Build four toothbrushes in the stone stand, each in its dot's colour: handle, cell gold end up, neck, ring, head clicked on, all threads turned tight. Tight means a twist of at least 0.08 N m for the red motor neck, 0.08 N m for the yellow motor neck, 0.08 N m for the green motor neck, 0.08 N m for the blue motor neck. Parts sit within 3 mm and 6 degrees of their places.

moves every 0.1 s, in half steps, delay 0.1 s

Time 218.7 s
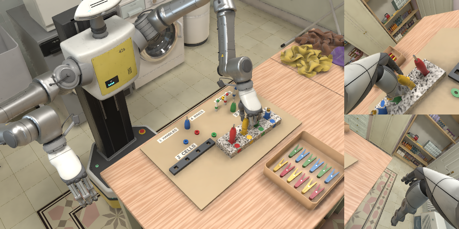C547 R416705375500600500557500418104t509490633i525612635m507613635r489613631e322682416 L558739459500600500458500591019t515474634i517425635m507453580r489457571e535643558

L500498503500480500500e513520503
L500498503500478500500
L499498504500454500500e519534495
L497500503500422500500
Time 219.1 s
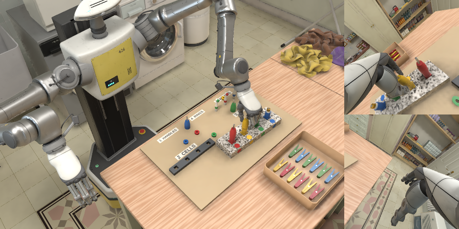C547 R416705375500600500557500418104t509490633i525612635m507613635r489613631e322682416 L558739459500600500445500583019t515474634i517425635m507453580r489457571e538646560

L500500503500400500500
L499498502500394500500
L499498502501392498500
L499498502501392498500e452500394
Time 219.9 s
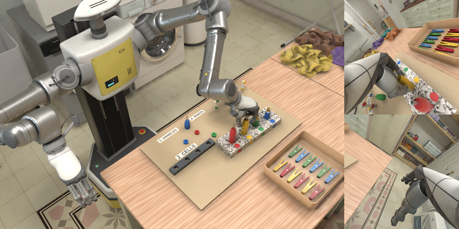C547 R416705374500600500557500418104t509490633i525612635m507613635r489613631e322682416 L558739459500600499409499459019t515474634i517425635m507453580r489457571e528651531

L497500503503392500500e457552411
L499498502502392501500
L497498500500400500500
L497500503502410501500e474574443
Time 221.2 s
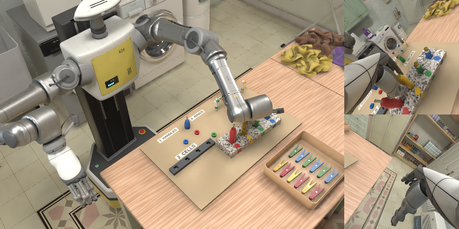C547 R416705374500600500557500418104t509490633i525612635m507613635r489613631e322682416 L558739459500600500516500401019t515474634i517425635m507453580r489457571e515670505

hold
hold
Li500499500
L499500504t501497500i500503500
L499500504499504502500t501496500i500504500
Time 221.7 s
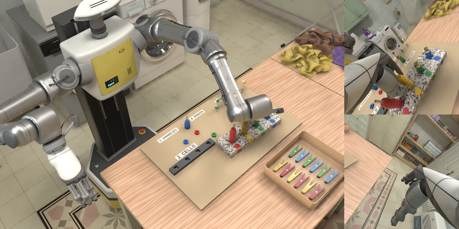C547 R416705374500600500557500418104t509490633i525612635m507613635r489613631e322682416 L558739459500600500516500401019t515474634i517424635m507453580r489457571e515669505

L499500504499506502500t501496500
L499498504500506500500t501497500i500504500
L499498504500508500500t501497500i500504500
L499498504500518500500t500501500i500502500
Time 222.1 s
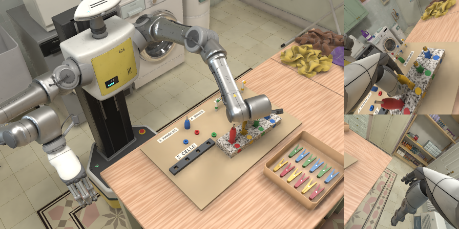C547 R416705375500600500557500418104t509490633i525612635m507613635r489613631e322682416 L558739459500600500513500401013t515470634i517428636m507453580r489457571e515669505

L499498504498554499500t500496499i500504499
L501498506498592499500t501491498i501508498m500500497r500500497e493424531
L499496504500610500500t501487497i502512497
L499496504500614500500t501487496i502512496m500500496r500500497e521432563
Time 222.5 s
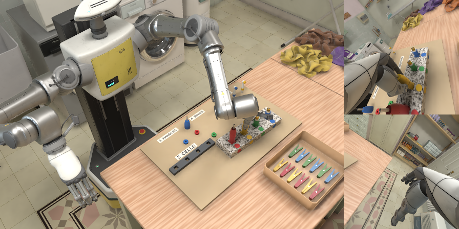C547 R416705374500600500557500418104t509490633i525612635m507613635r489613631e322682416 L558740459500600500467500406010t515468634i517430635m507453578r489456569e515659509

L500498503498616499500t501486496i502514496m500500497r500500497e550452584
L500498503498618499500t501487497m500500497r500500497
L500498503497616500500t501487497m500500497r500500497e559476599
L499498502499616502500t501487496m500500497r500499497e571502609
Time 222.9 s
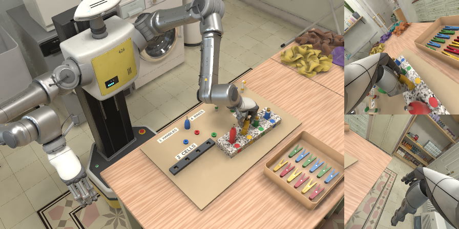C547 R416705375500600500557500418104t509490633i525612635m507613635r489613631e322682416 L558740459500600501408501461010t516468634i517431635m507453574r489456565e522647525

L499498502497616500500t501486496m500500497r500499497
L500498503497616500500t501486496m500500497r500499497
L499498504497616500500t501487496m500500497r500499498e550520603
L500498503497614503500t501487496m500499497e547532595
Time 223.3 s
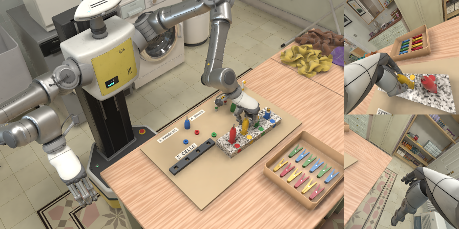C547 R416705375500600500557500418104t509490633i525612635m507613635r489613631e322683416 L558740459500600501409500541010t516468634i517431635m507453570r489455561e535647548

L500498503497606503500t501487496r500498499
L502498504497598503500t501487497
L502498504497588500500t501487497e505504519
L503498503497576500500t501487497e512520510
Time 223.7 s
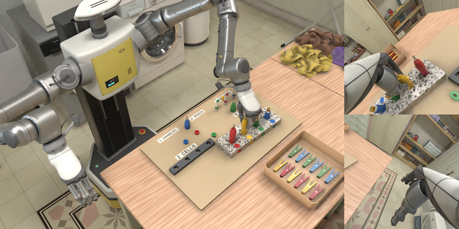C547 R416705375500600500557500418104t509490633i525612635m507613635r489613631e322682416 L557740459500600501461499592010t516468634i517431635m507452568r489453560e541651563

L503498500497568500500t501487496e530558514
L502498501499568502500t501486496e543592517
L502498504500578500500t501486496e546622507
L501498506500590500500t501487496
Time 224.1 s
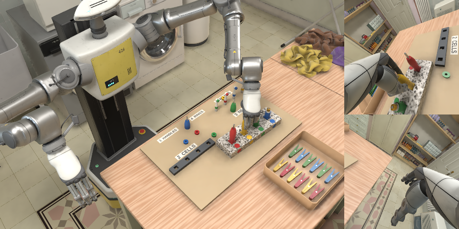C547 R416705375500600500557500418104t509490633i525612635m507613635r489613631e322682416 L558740459500600500510500599010t516468634i517431635m507452568r489453560e546661567

L499500504502600501500t501487496
L496498502502610501500t501487496
L496498502502616501500t501487496
L497498503502616501500t501487496e464540360
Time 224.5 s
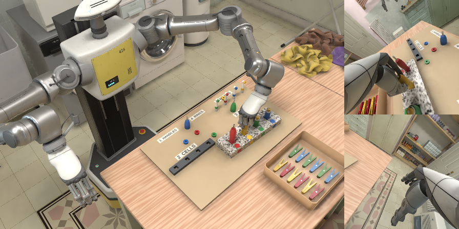C547 R416705375500600500557500418104t509490633i525612635m507613635r489613631e322682416 L558740459501600499574500567010t516468634i517431635m507452568r489453560e550681558

L499500504503616500500t501487496
L497498503501616498500t501487497e426512337
L496500505504588498500t501487497
L496496505504544498500t501487497
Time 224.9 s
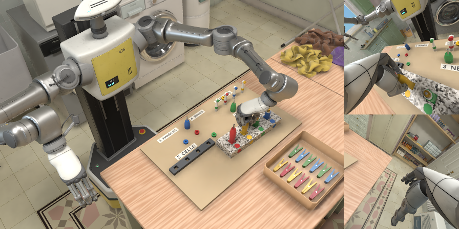C547 R416705374500600500557500418104t509490633i525612635m507613635r489613631e322682417 L557740459499600498600501492010t516468634i517431635m507452568r489453560e542687532

Lt501486496
Lt501486496
Lt501491498i501509498
Lt500495499i500505499
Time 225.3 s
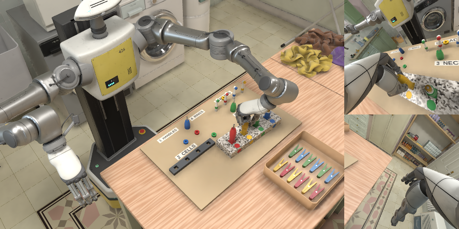C547 R416705375500600500557500418104t509490633i525612635m507613635r489613631e322682417 L557740459499600499598501482010t516468634i517431635m507452568r489453560e537687524

Lt500496499i500504499m500500501
L499498504501498498500t500499500i500502500m500500501
L499498504500496500500t500500499i501500500m500500499
L499498504500492500500t500501500m500500499
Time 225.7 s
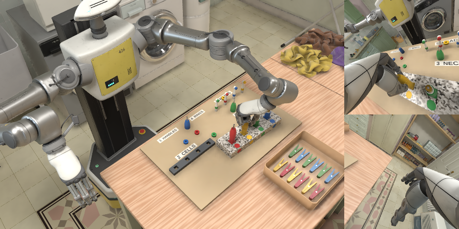C547 R416705374500600500557500418104t509490633i525612635m507613635r489613631e322682417 L557740459500600500599500483012t515469634i516429636m507452568r489453560e537687524

L498498506500482500500i500500499
L499498504498448499500t500501500i500499499
L501498506498414499500t500503500i500496500e553488603
L502498507499396502500t499504500i500496500
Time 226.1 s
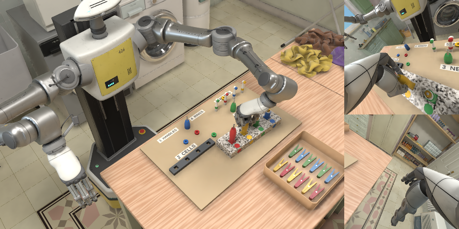C547 R416705374500600500557500418104t509490633i525612635m507613635r489613631e322682417 L557740459501600500600499508014t515471634i517429635m507452567r489453560e541687530

L501496506499392502500m500500502r500501502e540472622
L497496503497392500500t500501500
L499498502496392499500e514448599
L499498502494398501500
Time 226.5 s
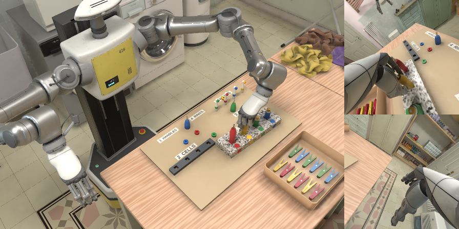C547 R416705375500600500557500418104t509490633i525612635m507613635r489613631e322682417 L558740459501600502566498575019t515474634i517425635m507452569r489454562e549680555

L500498503494404501500e488424552
L499498504497412500500
L499496504497420500500
L497498503498428499500e480452499
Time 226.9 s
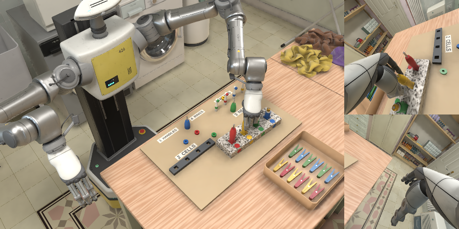C547 R416705375500600500557500418104t509490633i525612635m507613635r489613631e322682416 L558740459500600501505499600019t515474634i517425635m507452569r489454562e548665567

L496498502498426499500e501502506
L499500502498420499500e513532500
L503498503496410499500
L502498501498402499500
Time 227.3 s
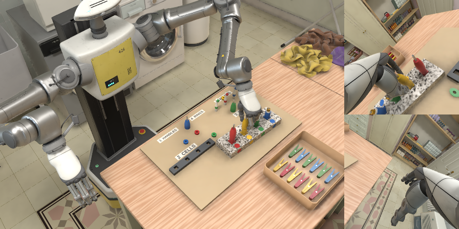C547 R416705375500600500557500418104t509490633i525612635m507613635r489613631e322682416 L558740459499600501452499588019t515474634i517425635m507452569r489454562e546662568

L499498502498396499500m500501501e486494429
L497498500501394498500m500501505r500501504
L499498502501392498500m500500506r500501505
L500498503503392500500m500500505r500502505e463492393
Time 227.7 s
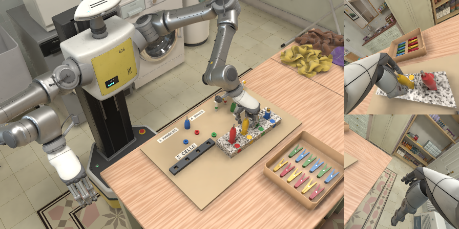C547 R416705374500600500557500418104t509490633i525612635m507613635r489613631e322683416 L558740459499600499405500532019t515474634i517425635m507453573r489455564e545662557

L499498504503392500500
L497498503503392500500e452500394
L497498503503392500500m500500501r500500501e448506396
L497496503503392500500i499500500m499500503r500500502
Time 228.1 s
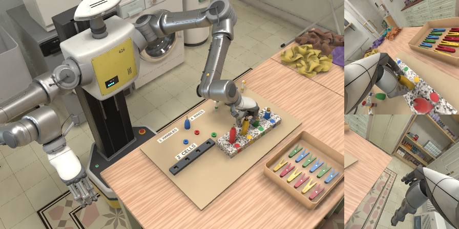C547 R416705374500600500557500418104t509490633i525612635m507613635r489613631e322682416 L558740459500600498410499457019t515474634i517425635m507453576r489456568e537661537

L496500505504392501500e443520405
L496502505503392503500m500500502e426510398
L496496502502396501500e422516406
L494494501500406500500
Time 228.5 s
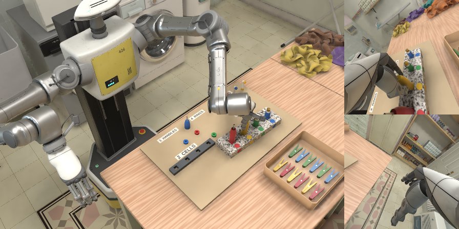C547 R416705374500600500557500418104t509490633i525612635m507613635r489613631e322682416 L558740460500600500465500406019t515474634i516424635m507453579r489456570e526663519

L497498503502414501500e450558431
L499500504502440501500e451546442
L496494499498474499500
L496496502
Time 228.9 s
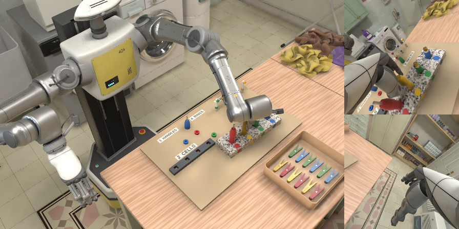C547 R416705374500600500557500418104t509490633i525612635m507613635r489613631e322682416 L558740460500600500517500401019t515474634i516424635m507453579r489456570e516669506

hold
Lr500500501
Lm500500501
hold
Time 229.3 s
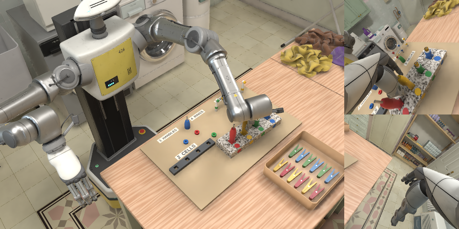C547 R416705375500600500557500418104t509490633i525612635m507613635r489613631e322682416 L558740459500600500517500401019t515474634i516424635m507453579r489456570e515669505

Lt500498500i500502500r500500501
L497498503499502502500t501495500i500504500
L499498504499504502500i500504500
L499498504500506500500t501496500i500504500
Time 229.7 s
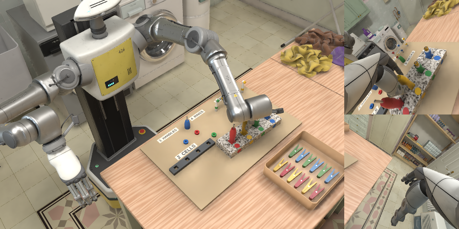C547 R416705374500600500557500418104t509490633i525612635m507613635r489613631e322682416 L557740459500600500516500401014t515471634i516427635m507453580r489456571e515669505

L499498504500506500500t500496500i500504500
L499498504500510500500t500501500i500502500
L499498504500524500500t500496499i501504499r500500499
L502500504500562500500t501491497i502509497m500500497r500500497e490454515
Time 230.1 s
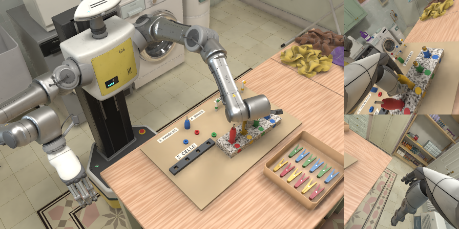C547 R416705374500600500557500418104t509490633i525612635m507613635r489613631e322682416 L558740459500600500509500400012t515470634i516429636m507453580r489456571e515668506

L500498503500596500500t501485496i502513496
L499498504500612500500t501487496m500500496r500500497
L499498504498616499500t501487497m500500497r500500497e528432570
L499498504498616499500t501487497m500500497r500500497e553454590
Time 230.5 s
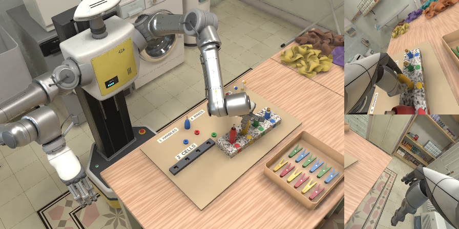C547 R416705374500600500557500418104t509490633i525612635m507613635r489613631e322682416 L558740459500600501445500416010t516468634i517430635m507453576r489456568e515654512

L500498503497616500500t501488497m500500497r500500497
L500498503499616502500t501488497m500500497r500499497e568488604
L499498502497616500500t501488497m500500497r500499497
L500498500497616500500t501488497m500500497r500499497
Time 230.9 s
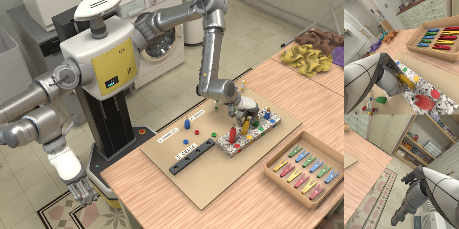C547 R416705375500600500557500418104t509490633i525612635m507613635r489613631e322682416 L558740459500600501401500484010t516468634i517430635m507453572r489456564e526646532

L499498502497616500500t501488497m500500497
L500498503496616502500t501488497m500499498r500499498
L500498503497612503500t501488497m500499498e550540597
L502498504497604503500t501488497r499498499
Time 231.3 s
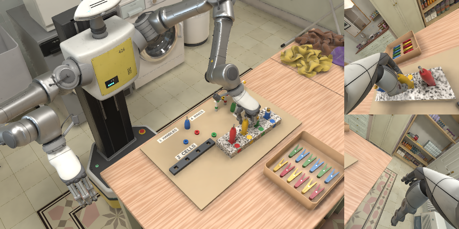C547 R416705375500600500557500418104t509490633i525612635m507613635r489613631e322682416 L557740459500600501422499562010t516468634i517430635m507452569r489455561e537649554

L502500504497596503500t501488497
L503498503497584500500t501488497
L502498501497572500500t501488497e511518506
L502498501497566500500t501488497e530558514
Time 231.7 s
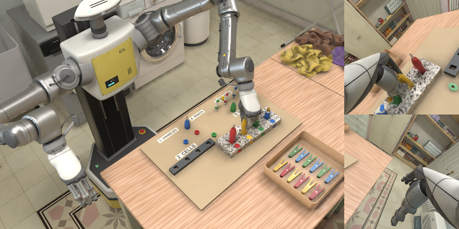C547 R416705375500600500557500418104t509490633i525612635m507613635r489613631e322682416 L557740459501600501476499597010t516467634i516430635m507452568r488453560e541652564

L502500501499568502500t501487496e543596517
L502500504500578500500t501487496e546624504
L499498504500590500500t501487496
L499498504500602503500t501488497
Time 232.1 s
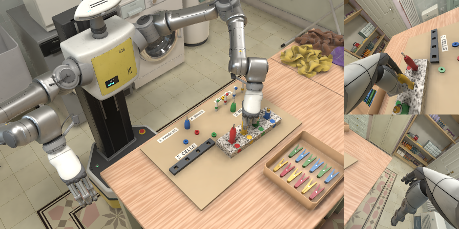C547 R416705375500600500557500418104t509490633i525612635m507613635r489613631e322682416 L558740459501600500527499596010t516467634i516430635m507452568r488453560e548668567

L497498503500610503500t501488497
L497500503502616501500t501488497e480558378
L497500503500616500500t501488497
L497498503503616500500t501488497e441524344
